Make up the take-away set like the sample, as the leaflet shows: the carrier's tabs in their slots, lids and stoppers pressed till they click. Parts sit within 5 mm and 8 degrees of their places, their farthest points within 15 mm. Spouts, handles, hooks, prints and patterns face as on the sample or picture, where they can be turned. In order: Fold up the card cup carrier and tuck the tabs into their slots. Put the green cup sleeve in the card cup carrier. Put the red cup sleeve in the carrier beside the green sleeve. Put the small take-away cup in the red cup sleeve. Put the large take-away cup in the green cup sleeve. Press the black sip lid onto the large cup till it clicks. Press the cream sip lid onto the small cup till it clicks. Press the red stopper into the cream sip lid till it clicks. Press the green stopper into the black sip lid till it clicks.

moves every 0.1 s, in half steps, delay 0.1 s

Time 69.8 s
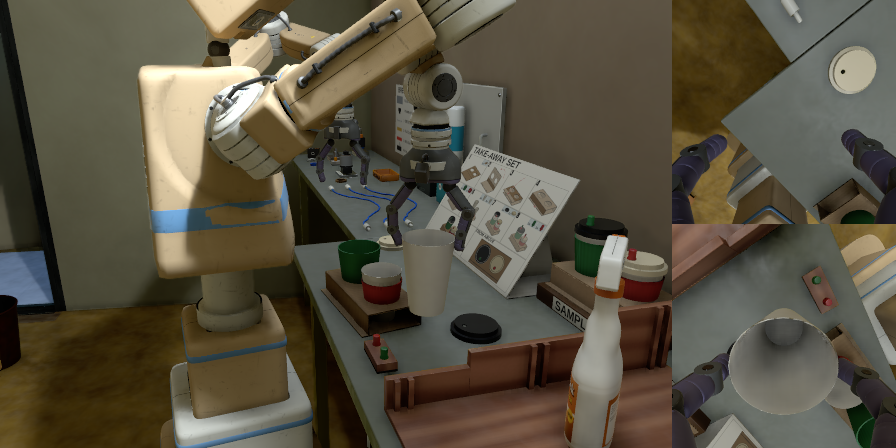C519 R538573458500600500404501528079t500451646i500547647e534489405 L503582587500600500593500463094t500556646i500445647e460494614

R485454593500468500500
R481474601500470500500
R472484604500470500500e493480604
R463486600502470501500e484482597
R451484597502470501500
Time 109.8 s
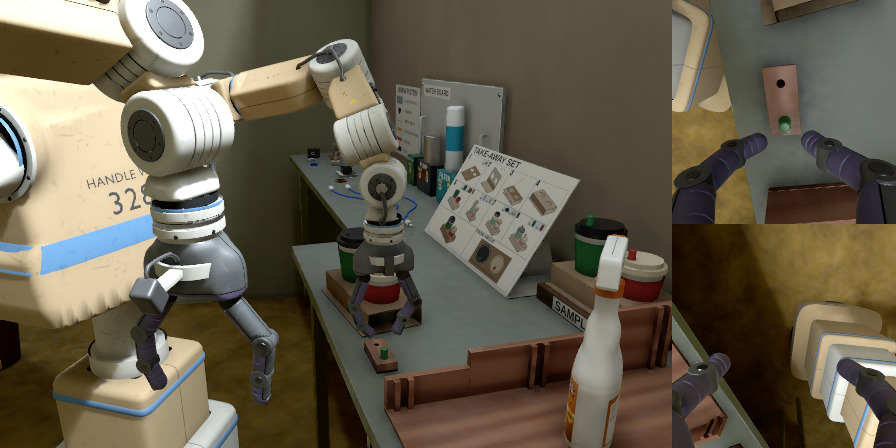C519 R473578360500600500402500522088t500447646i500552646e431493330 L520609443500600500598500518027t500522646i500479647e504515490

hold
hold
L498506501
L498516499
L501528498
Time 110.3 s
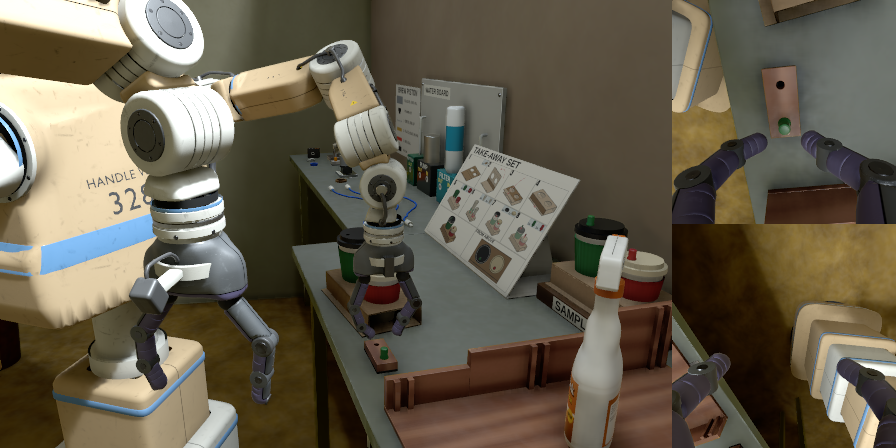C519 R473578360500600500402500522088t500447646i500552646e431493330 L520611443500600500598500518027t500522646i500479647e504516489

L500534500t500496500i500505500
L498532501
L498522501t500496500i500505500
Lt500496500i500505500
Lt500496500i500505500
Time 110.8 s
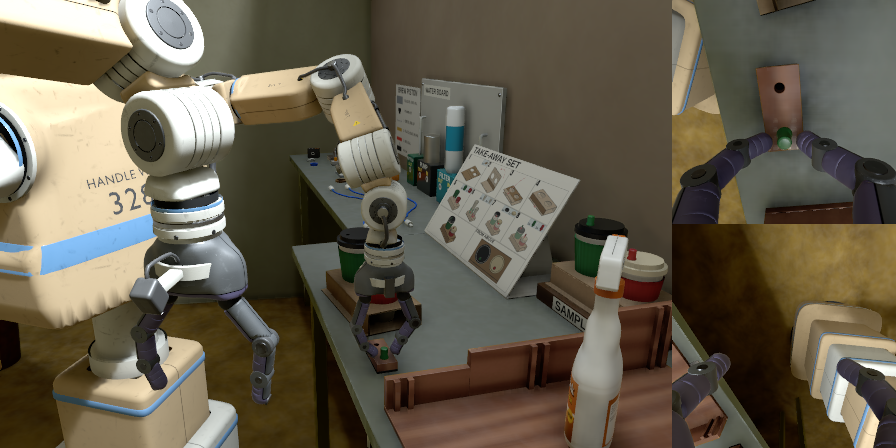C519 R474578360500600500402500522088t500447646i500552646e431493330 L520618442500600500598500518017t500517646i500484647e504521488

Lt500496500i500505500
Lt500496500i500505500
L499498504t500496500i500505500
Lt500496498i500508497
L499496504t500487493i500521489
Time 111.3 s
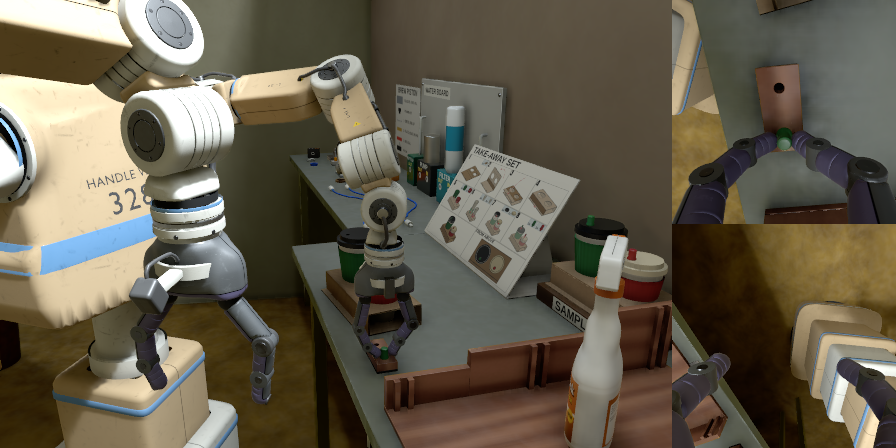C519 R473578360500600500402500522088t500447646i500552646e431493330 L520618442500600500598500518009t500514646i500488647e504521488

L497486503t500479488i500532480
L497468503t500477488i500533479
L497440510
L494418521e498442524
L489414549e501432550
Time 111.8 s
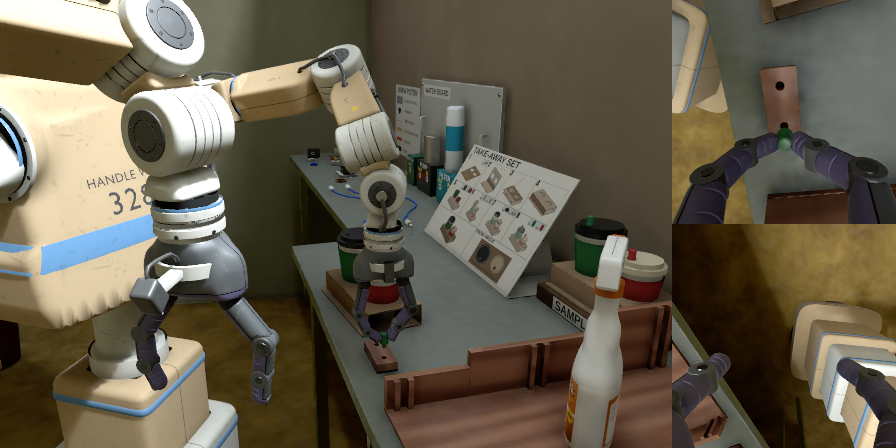C519 R474578360500600500402500522088t500447646i500552646e431493330 L520607444501600500598499518006t500512645i500490646e504513492

L480422573
L479436594
L476446605
L474452611
L474454611
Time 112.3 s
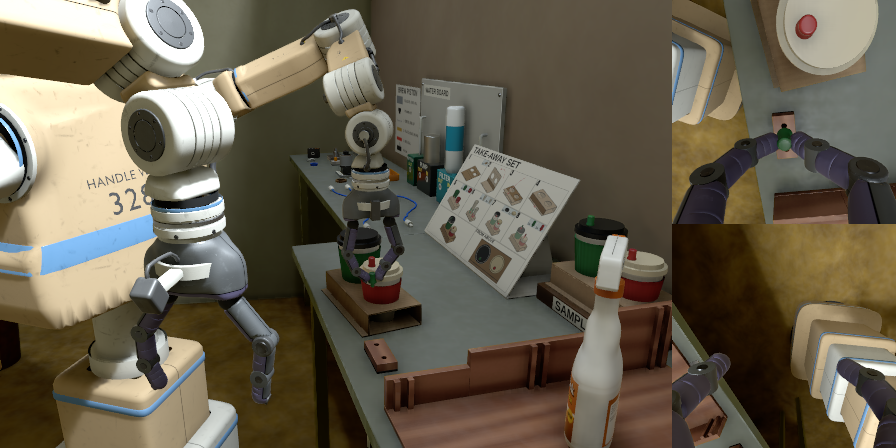C519 R474578360500600500402500522088t500447646i500552646e431493330 L515592467501600499598499518006t500512645i500490646e505500517

L475454609
L475454609e470474604
L473454609e460476601
L475456609e454482602
L477464601e447484589
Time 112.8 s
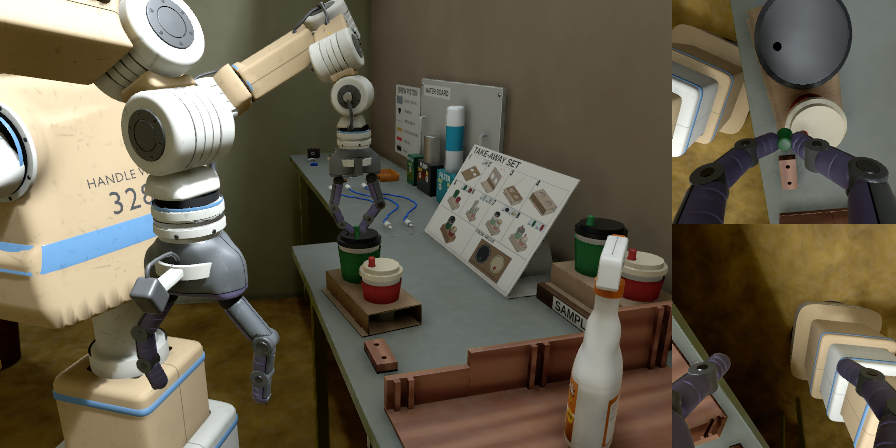C519 R473578360500600500402500522088t500447646i500552646e431493330 L509580494501600499598499518006t500512645i500490646e496494545

L478474589e451490576
L484496560e473504547
L492514529e498512516
L497516510
hold
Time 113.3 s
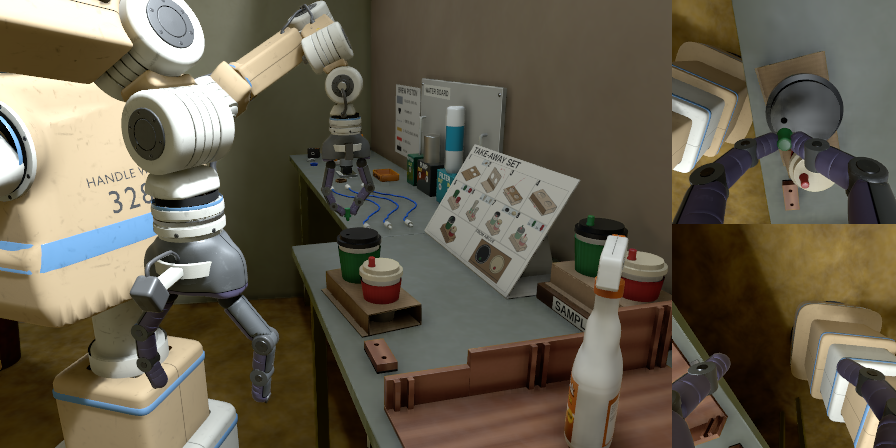C519 R474578360500600500402500522088t500447646i500552646e431493330 L506580507500600500598500518006t500512645i500490646e490494557

L496498499
hold
L498498499
L498506499
L497514497
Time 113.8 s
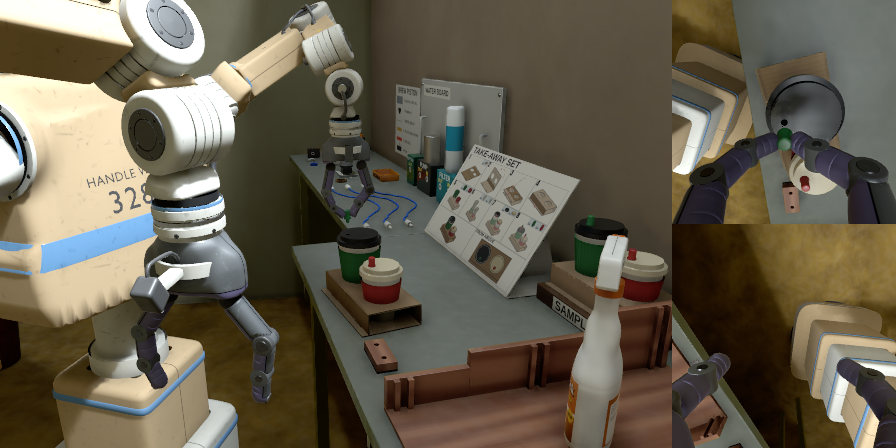C519 R474578360500600500402500522088t500447646i500552646e431493330 L506581507500600500598500518006t500512645i500490646e490495556

L497520497
L497524497
L496522499
L498518499
L498514501
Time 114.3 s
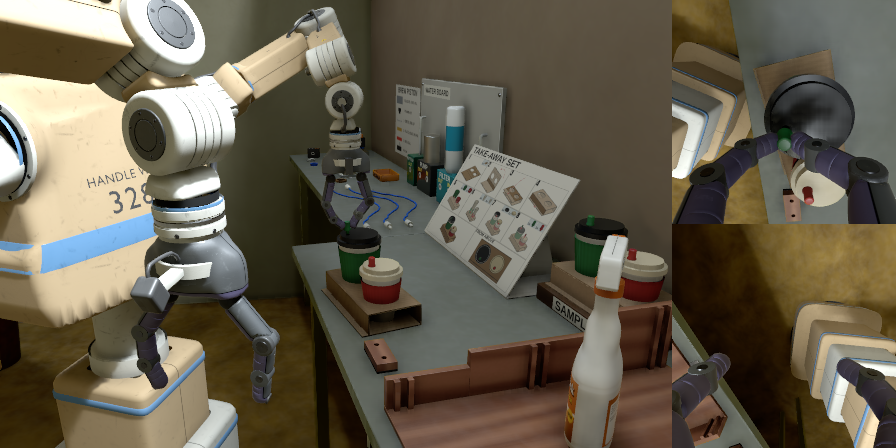C519 R474578360500600500402500522088t500447646i500552646e431493330 L506587506500600500598500518006t500512645i500490646e493498555

L498510501
L496506501
hold
hold
hold
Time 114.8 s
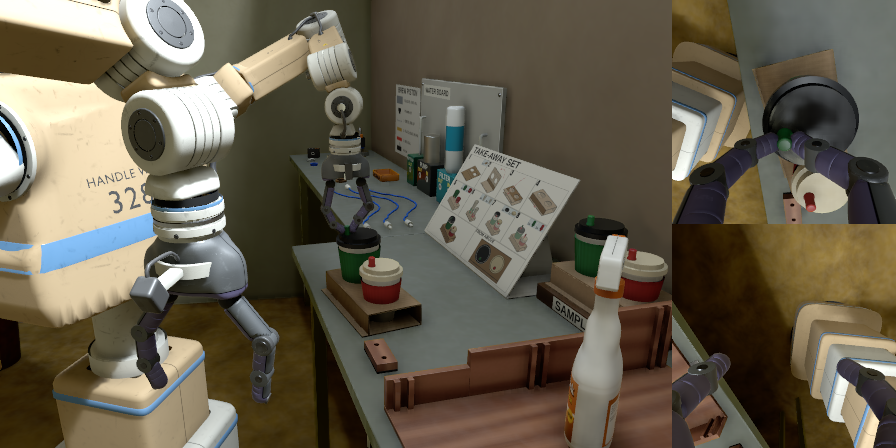C519 R474578360500600500402500522088t500447646i500552646e431493330 L506588507500600500598500518006t500512645i500490646e494498555

L499506502
L499510502
L498516501
L498520501499500502500
L498522501
L497524503
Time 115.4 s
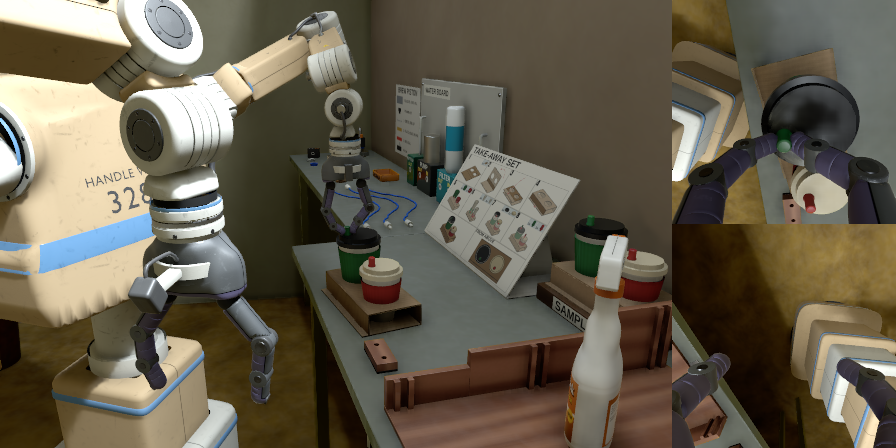C519 R473578360500600500402500522088t500447646i500552646e431493330 L506589506500600500598500518005t500511644i500489645e494499555

hold
L497520503
L497510503
L497500503
L497492503
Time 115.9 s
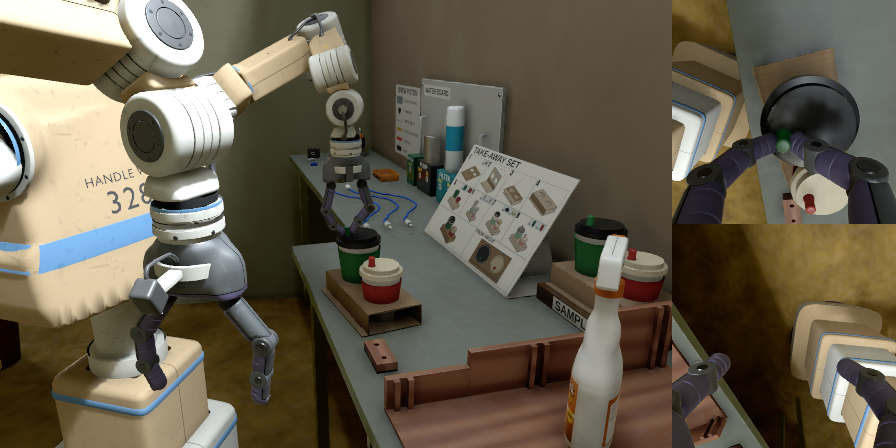C519 R474578360500600500402500522088t500447646i500552646e431493330 L506589506500600500598500518006t500511644i500489645e494499555

L495488503
L496488501
hold
hold
hold
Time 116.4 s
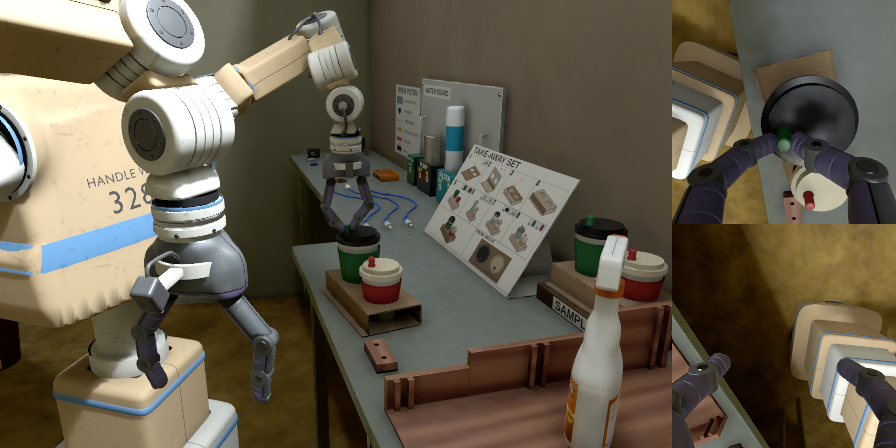C519 R474578360500600500402500522088t500447646i500552646e431493330 L506587507499600500598501518006t500512644i500489645e493499556

hold
hold
L496498499
L497496497
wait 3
L498506501
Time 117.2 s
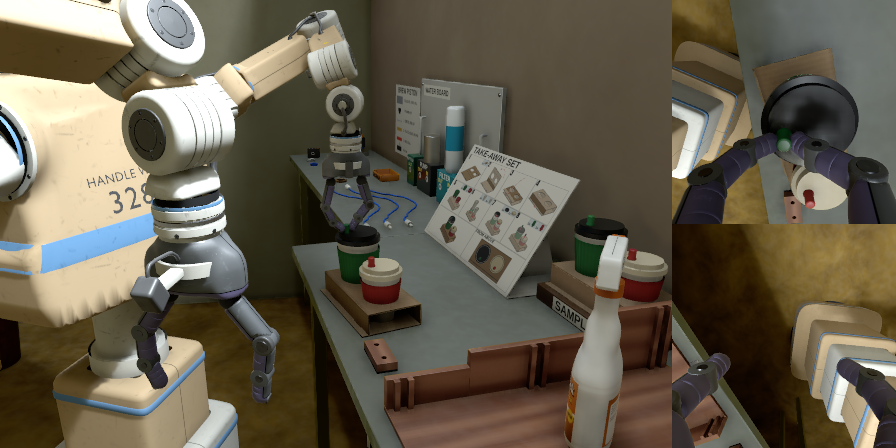C519 R474578360500600500402500522088t500447646i500552646e431493330 L506587506499600500598501518006t500512644i500489645e493498555

L498512501t500483492i500526487
Lt500494498i500509497
L498500499t500501500i500499500
Lt500503500i500497500e500494494
L498496499t500505500i500496500
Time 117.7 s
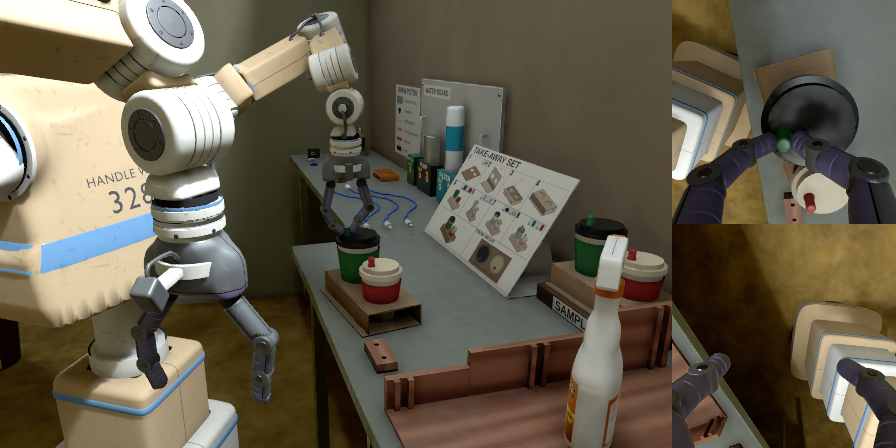C519 R474578360500600500402500522088t500447646i500552646e431493330 L506589506499600500598501518010t500513645i500487646e494499555

L498486501t500508500i500492500
L498470499t500508501i500492501
L501448496t500518501i500482501
L509428490i500484501
L528424472t500512500i500487500
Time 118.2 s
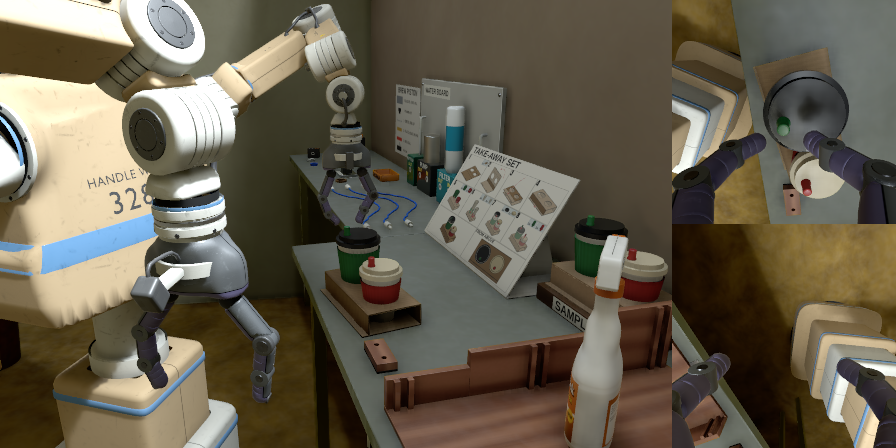C519 R474578360500600500402500522088t500447646i500552646e431493330 L507579505500600499598500518043t500531646i500471647e491494555

L548432453t500505500
L557446443
L554458446e510464424
L540470459e502468438
L525480476e498478460
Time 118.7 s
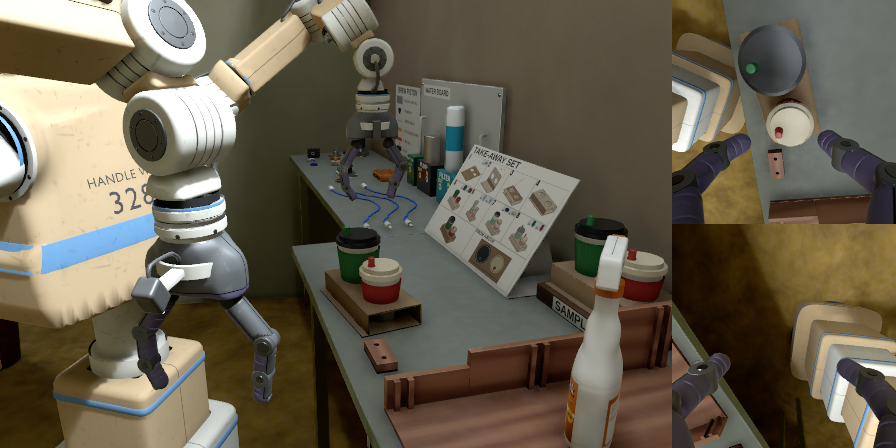C519 R474578360500600500402500522088t500447646i500552646e431493330 L520566493499600500598501518054t500536646i500465647e492485539

L511490490
hold
hold
L498498501
hold
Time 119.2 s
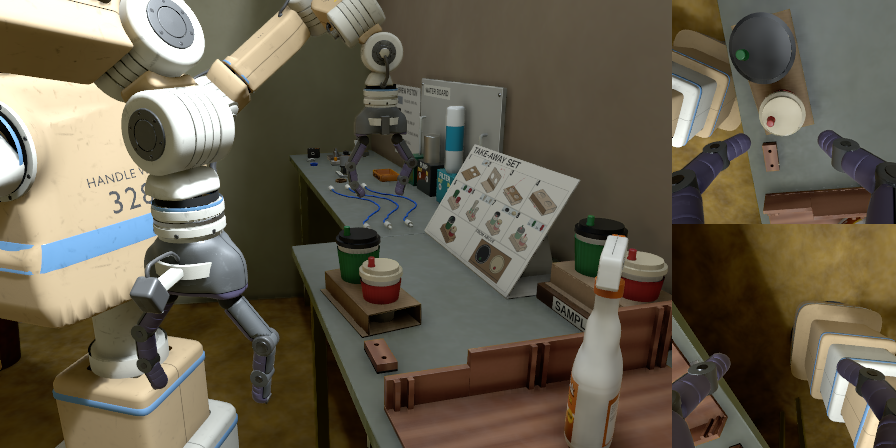C519 R474578360500600500402500522088t500447646i500552646e431493330 L521565491499600500598501518054t500536646i500465647e492483537

hold
hold
hold
hold
hold
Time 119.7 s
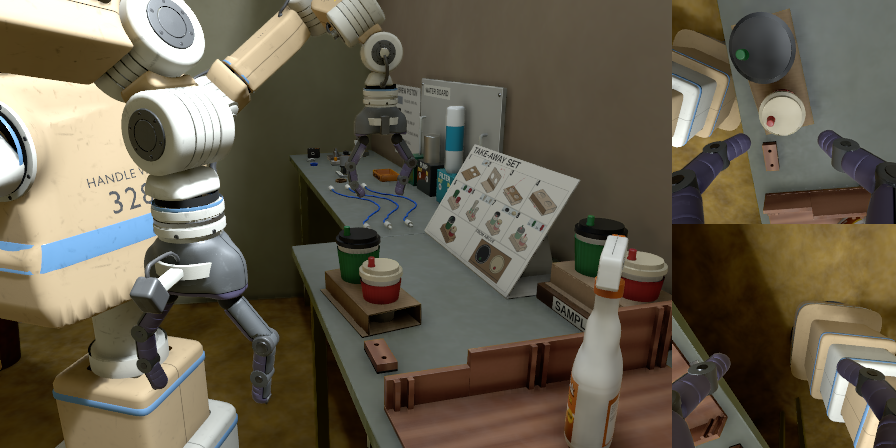C519 R474578360500600500402500522088t500447646i500552646e431493330 L521565491499600500598501518054t500536646i500465647e492483537

hold
hold
hold
hold
hold
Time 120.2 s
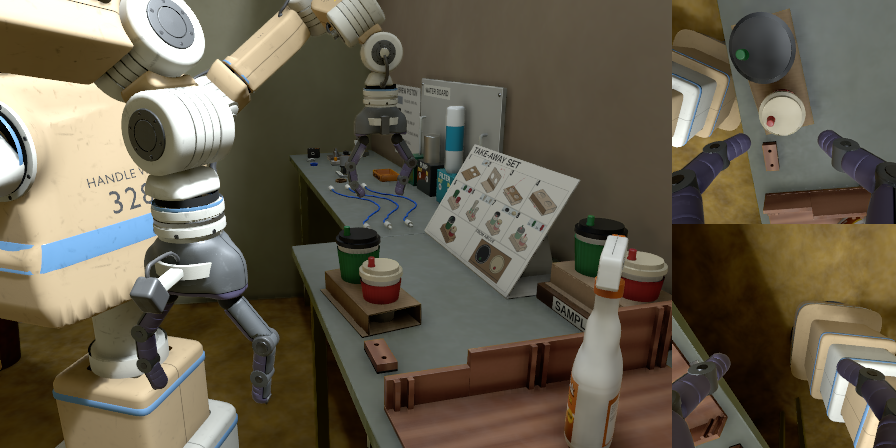C519 R474578360500600500402500522088t500447646i500552646e431493330 L521565491499600500598501518054t500536646i500465647e492483537

done
